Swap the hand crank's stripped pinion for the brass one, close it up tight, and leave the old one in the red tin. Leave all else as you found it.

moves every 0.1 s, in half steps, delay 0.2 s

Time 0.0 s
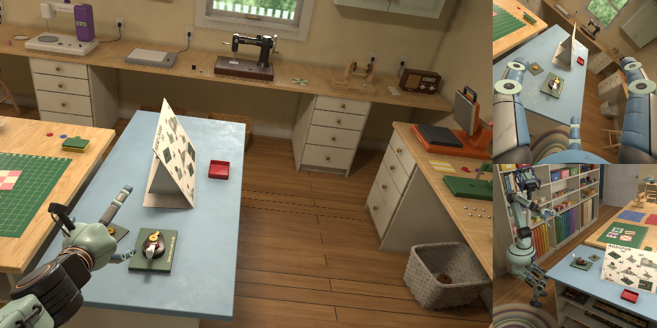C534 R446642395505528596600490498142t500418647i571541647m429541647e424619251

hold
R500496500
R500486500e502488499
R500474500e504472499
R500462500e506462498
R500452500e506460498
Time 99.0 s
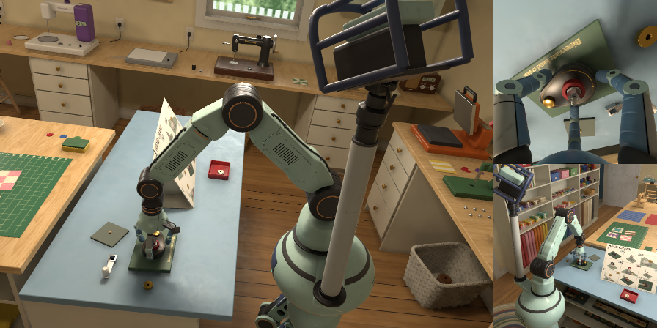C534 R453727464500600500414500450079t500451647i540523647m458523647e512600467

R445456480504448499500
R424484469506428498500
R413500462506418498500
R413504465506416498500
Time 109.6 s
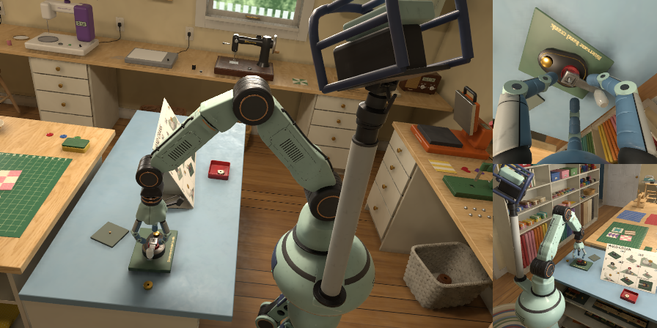C534 R453714461500600500505500400056t500460647i530517646m471517646e518594466

R505424427500456500500
R508464404500446500500
R509508396500442500500
R507556415499456498500
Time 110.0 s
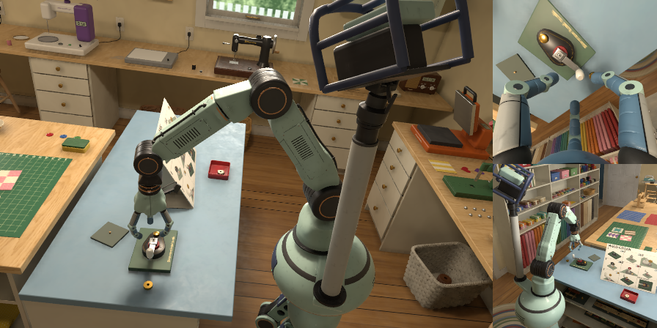C534 R454699450499600500529500404057t500464647i532518646m469518647e525589462

R504590438499470498500
R502604465497480500500
R503598485498486501500
R502574496498490501500
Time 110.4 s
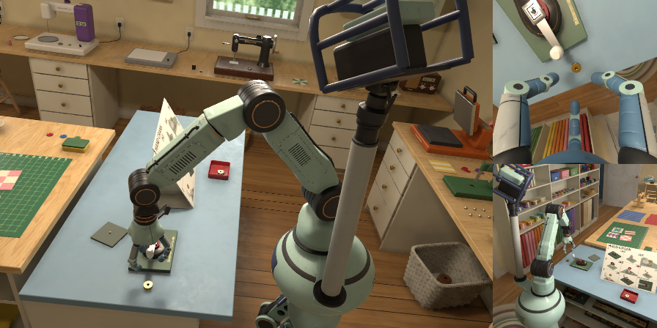C534 R455716432500600500558500418057t500464647i532518646m469518647e517596452

R500544500498494501500
R500518503
hold
R500500500
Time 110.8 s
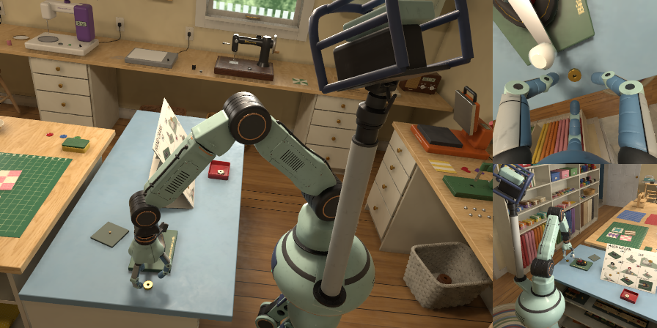C534 R455727432500600500562500421057t500464647i532518646m469518647e512602451

hold
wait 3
R500510500t500505500i496498500m504498500
R500520500
R500534500t500505500m504498500
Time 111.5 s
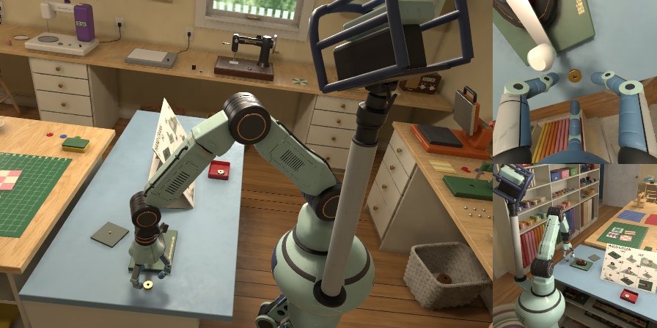C534 R455727432500600499562500421057t500464647i532518646m469518647e512602451

R498542501503500500500t500505500i496498500m504497500
R500536503t500505500i496498500m504497500
R500522500t500505500m504497500
R500512500t500505500i497498500m504498500
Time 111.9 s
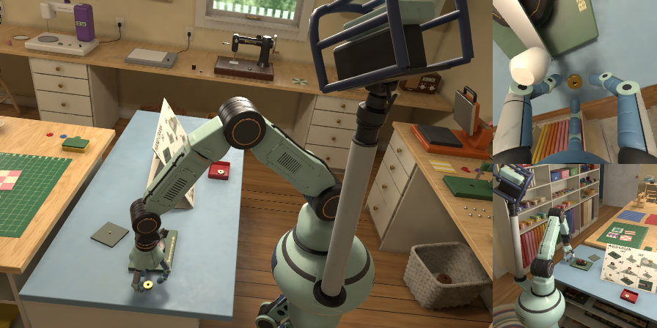C534 R455735432500600501562501421045t500471647i527516646m474515647e509607449

R500506500t500505500i497498500m505498500
Rt500505500i497498500m505498500
Rt500505500i497498500m504498500
Rt500505500i497498500m504497500
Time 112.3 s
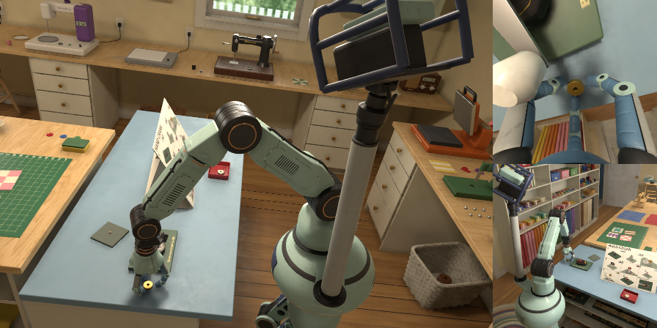C534 R455737432500600501562501421034t500477647i524514646m479512647e508608449

Rt500505500i497498500m504497500
Rt500505500i497498500m504497500
Rt500499500i496498501m500500499
Rt500503498i497498499m505497498
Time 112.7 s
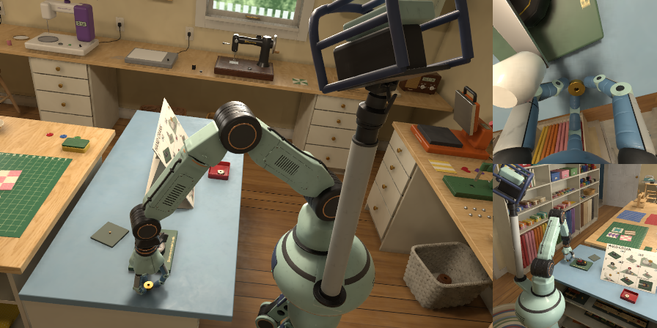C534 R455737432500600501562501421025t500482647i520512646m482510647e508608449

Rt500509495i491495495m511494494
Rt500511495i489494494m513492494
hold
hold
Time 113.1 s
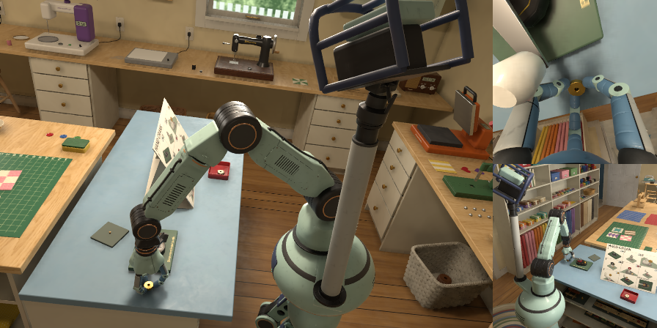C534 R455737432500600501562501421023t500483646i519511646m483510646e508608449

R500494500
R500486500t500508497
R500476500
R500466500
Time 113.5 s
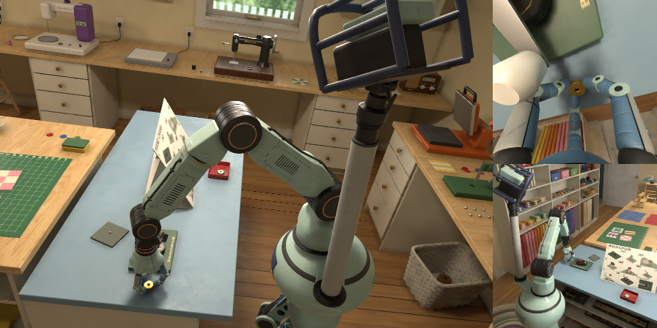C534 R455736432500600501562501421022t500484646i519511646m483509646e508607449

R500446500
R501428502500498500500
R499416511500492500500
R497414528499482498500
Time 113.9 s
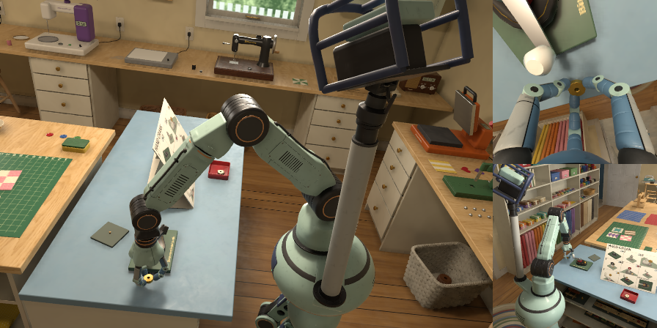C534 R455724432499600501562501422022t500483646i519511646m483509646e514600451

R493434559499462498500t500509496i489493495m513494494
R492462586500444500500t500511495i487492494m515493493
R491486597500438500500t500512495i486491493m516492492
R490498600502436499500t500512494i484491492m517491491
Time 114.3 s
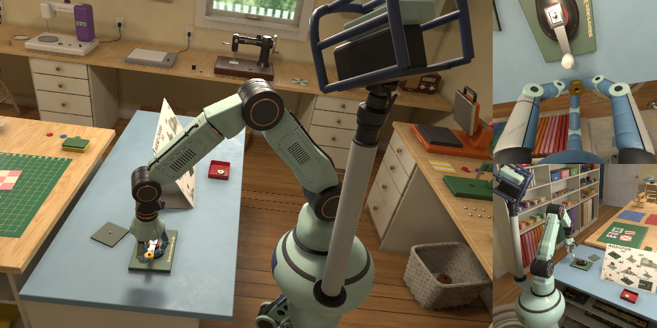C534 R454711444499600500581501441022t500484646i519511646m484509646e520593458

R492516589503442500500
R493528567501454502500
R497532538500474500500
R500526513
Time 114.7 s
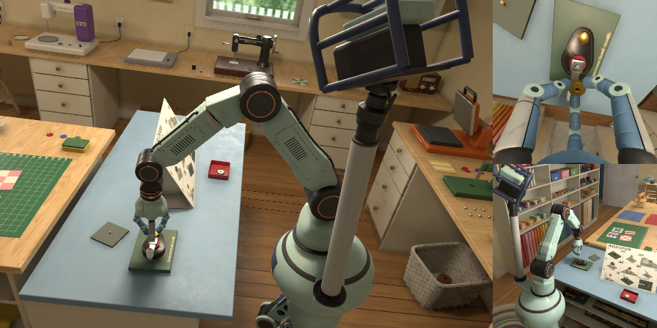C534 R452713463499600500598501478022t500484646i519511646m484509646e519594466

R500514500t500509496i486493494m514492493
R500504497501500502500t500507497i489494495m512494495
hold
R500500500m512494494
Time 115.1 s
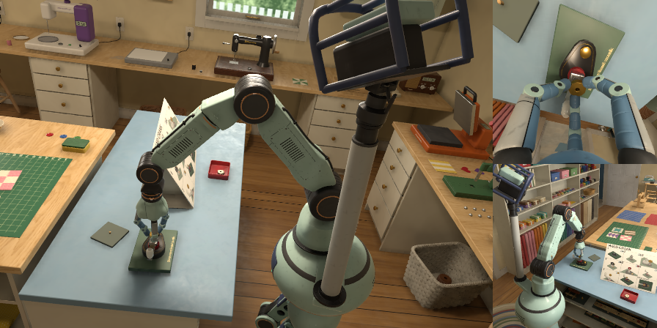C534 R452717464499600500598501482022t500484646i519511646m484509647e517595467

hold
hold
hold
hold
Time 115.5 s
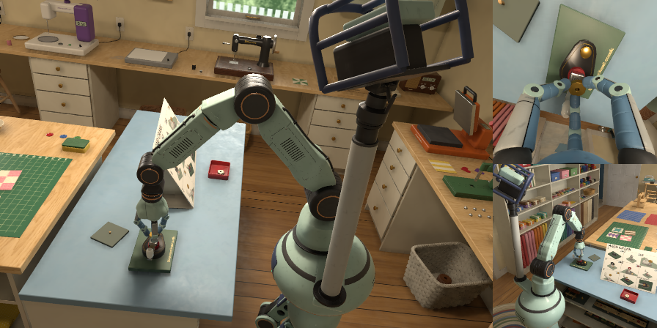C534 R452717464499600501598501482022t500484646i519511646m484510647e517595467

R498500501
R498502501502500499500
R498506501
R499508498
R499510498
R500510500
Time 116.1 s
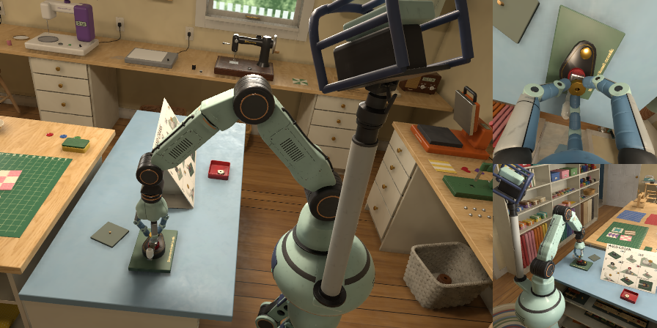C534 R452718464499600501598501482022t500484646i519511646m484510647e516596466

R500510500i488495495
R500508500
Rt500508496i487494494m513493493
Rt500507497i488494495m512494494
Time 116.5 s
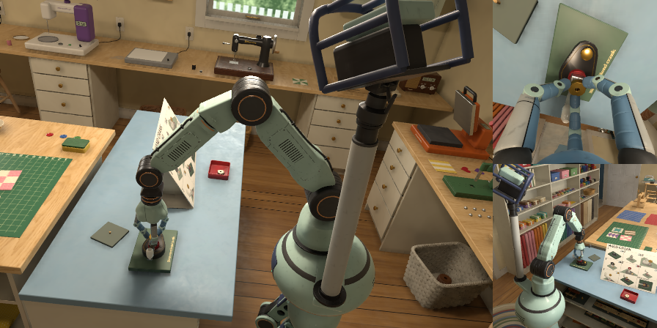C534 R452720464499600501598501482022t500484646i519511646m483510647e515597466

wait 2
R500502500500510500500
R501502502500522500500m513494494
R500500503500536500500
R500502503500552500500t500509496i487494493m514493493
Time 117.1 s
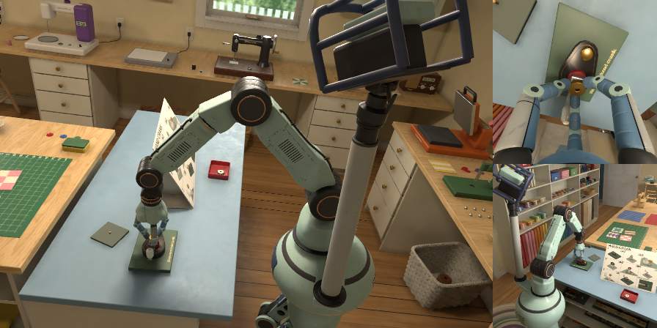C534 R452720464499600501597501477022t500484646i519511646m484510646e515597466

R500502503500580500500t500510495i485493492m515491492
R500502503500602500500t500511495i483492492m517490491
R501502504500610500500
R503500503500612500500t500511495i483493492
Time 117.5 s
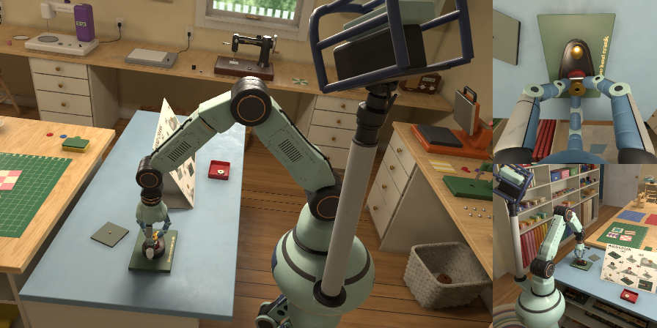C534 R452720465500600501575501434022t500484646i519511646m484510646e515597467

R501500502502612499500m516490491
R503502500502612499500
R503502500500612500500
R503500500500614500500
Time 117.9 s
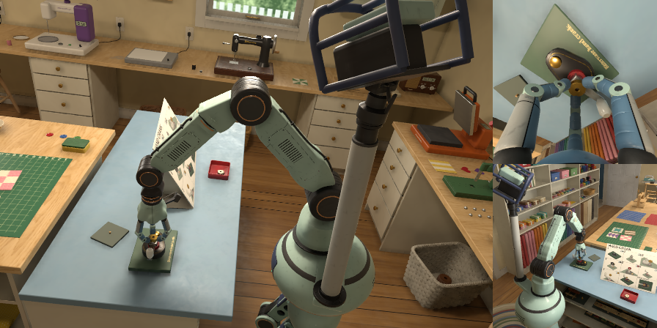C534 R453720465501600501501501400022t500484646i519511646m484510646e515597467

R503500500500616500500
R502502499500612500500
R502502499500612500500
R500500497502614499500
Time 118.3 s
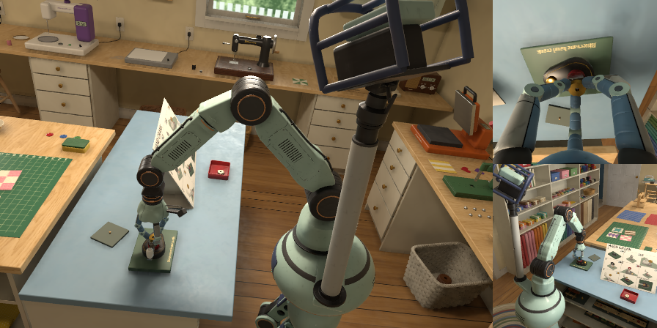C534 R453720465501600500426500432022t500484646i519511646m484510646e515597467

R500500497502614499500
R500502497500614500500i482494492m515489492
R500502497500614500500
R500502497500612500500
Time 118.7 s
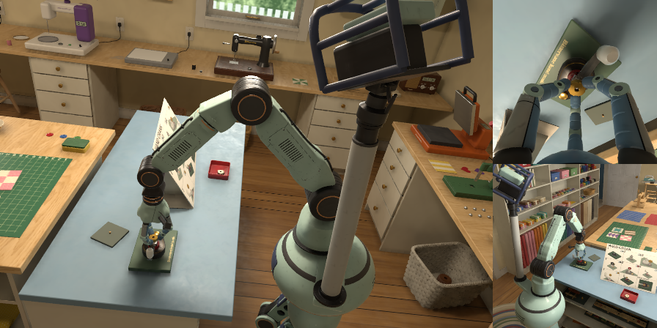C534 R454720465501600500401501511022t500484646i519510646m484510646e515597467

R497502497500614500500
R497502497501614502500
R497502497501614502500
R497502500500612500500
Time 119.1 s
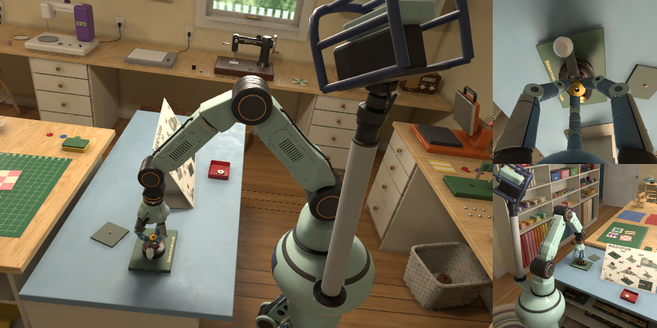C534 R454720464500600499443501582022t500484646i518511646m483509646e515597467

R497502500500614500500
R497502500500616500500
R497502500500612500500i485492492m518492490
R497502503502614499500
